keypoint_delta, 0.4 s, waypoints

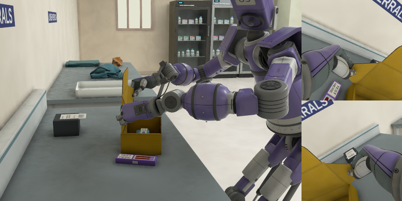R -85 336 1508, -40 50 -77, -89 -1 45, 0, tips 14 38 124, 19 50 125, 3 53 125, -14 51 122. L -92 337 1166, -36 50 79, 91 0 42, 0, tips 15 -38 124, 21 -50 125, 4 -52 125, -13 -49 122. Base. Camera 1311, 0 24 97, 100 0 0

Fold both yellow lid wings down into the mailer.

R545504471447493526453493535t503521491i501488494m501494497r502493498 L546505527447490478453491468t502479491i498511495m501507496r501503498
